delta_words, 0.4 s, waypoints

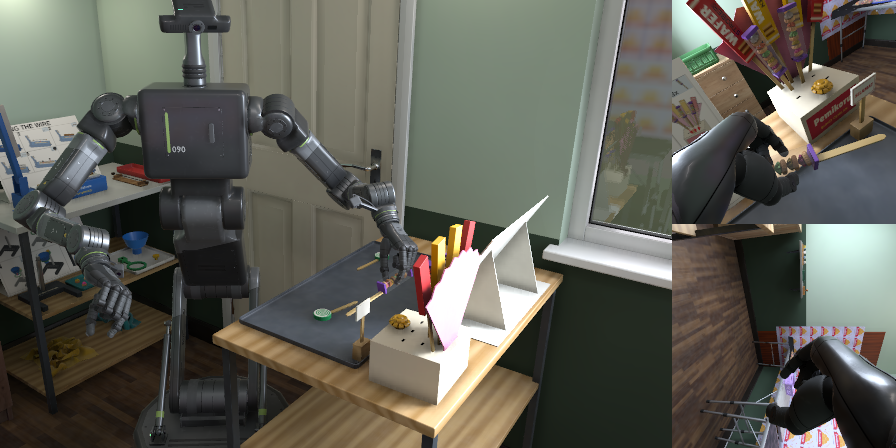R -468 655 1117, -15 67 -73, 93 -15 -33, 22, tips 15 21 125, 15 73 126, 6 43 74, -10 40 66, -21 39 60. L 147 660 1398, -15 94 -30, -65 13 75, 11, tips 15 -30 124, 15 -69 125, 7 -44 70, -10 -41 62, -22 -39 56. Base. Camera 789, 1 35 94, 100 -2 0

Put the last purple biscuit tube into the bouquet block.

R right 0 tipaway 0 close 1t500499500i500500500m500500500l500500500 L left 62 up 73 near 75 tipaway 6 cw 18 tipright 19 close 11t500498500i500504499m500500501r500500500l500500500
